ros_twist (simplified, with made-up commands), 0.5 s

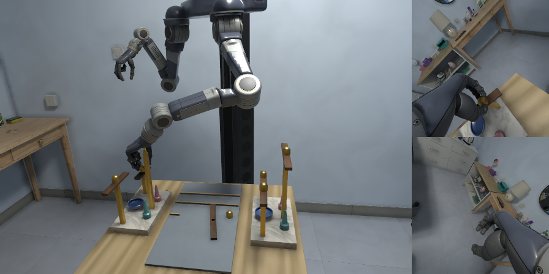R 331 -330 393, 0 0 -100, 100 0 0, 30, tips 15 24 125, 24 70 126, 7 69 125, -10 40 66, -21 39 59. L 485 202 134, 0 1 -100, -60 80 1, 15, tips 16 -31 124, 24 -60 125, 6 -62 125, -10 -42 56, -22 -41 51. Base. Camera 803 1185 605, -49 -80 -34, -84 54 -5

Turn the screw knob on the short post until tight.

right_twist: {linear: {x: 0.000, y: 0.000, z: 0.000}, angular: {x: 0.00, y: 0.00, z: 0.00}}
right_gripper: {position: 0.030}
right_thumb: {thumb_x: 0.000, thumb_y: 0.000, thumb_z: 0.000}
right_index: {index_x: 0.000, index_y: 0.000, index_z: 0.000}
right_middle: {middle_x: 0.000, middle_y: 0.000, middle_z: 0.000}
right_ring: {ring_x: 0.000, ring_y: 0.000, ring_z: 0.000}
right_little: {little_x: 0.000, little_y: 0.000, little_z: 0.000}
left_twist: {linear: {x: 0.000, y: 0.000, z: 0.002}, angular: {x: -0.01, y: 0.01, z: -1.91}}
left_gripper: {position: 0.000}
left_thumb: {thumb_x: 0.000, thumb_y: 0.000, thumb_z: 0.000}
left_index: {index_x: 0.000, index_y: 0.000, index_z: 0.000}
left_middle: {middle_x: 0.000, middle_y: 0.000, middle_z: 0.000}
left_ring: {ring_x: 0.000, ring_y: 0.000, ring_z: 0.000}
left_little: {little_x: 0.000, little_y: 0.000, little_z: 0.000}
cmd_vel: {linear: {x: 0.000, y: 0.000}, angular: {z: 0.000}}
